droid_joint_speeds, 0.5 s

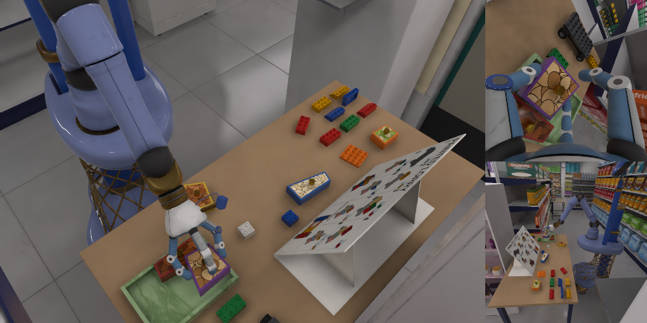R joints 1 29 6 123 11 -22 50, 630 38 106, 76 3 -65, 36 -86 37, 69, tips 0 -50 146, 27 15 144, -40 24 147. Torso joints 463. Base. Camera 946 -70 873, -53 33 -78, 52 85 0

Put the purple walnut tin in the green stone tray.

[0.01, 0.02, 0.00, 0.00, -0.01, -0.01, 0.00, 0.62, 0.000, 0.000, 0.000, 0.000, 0.000, 0.000, 0.000, 0.000, 0.000, 0.000, 0.000, 0.000, 0.000]
